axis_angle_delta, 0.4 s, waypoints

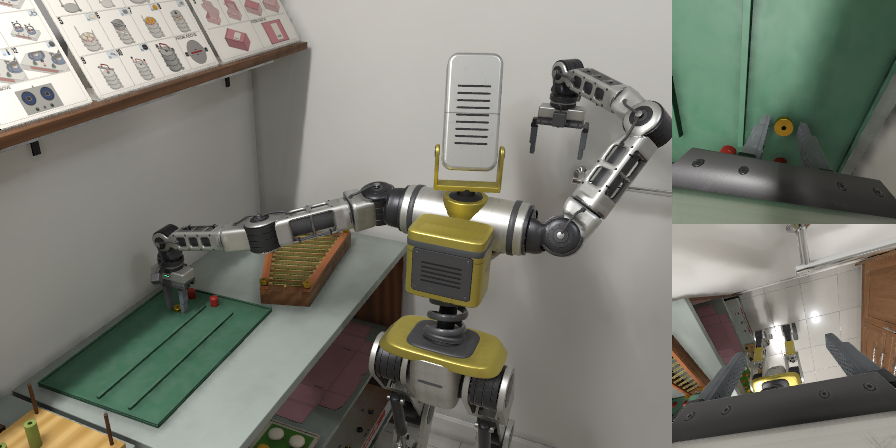R 376 -148 434, 0 0 -100, 0 -100 0, 110. L -168 731 28, 0 0 -100, 0 100 0, 38. Base. Camera -1292 -326 960, 81 40 -42, 44 -90 -1

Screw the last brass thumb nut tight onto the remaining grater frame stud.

right position: 0.0 0.0 0.0
left position: 0.0 0.0 -0.1; gripper: 0.0
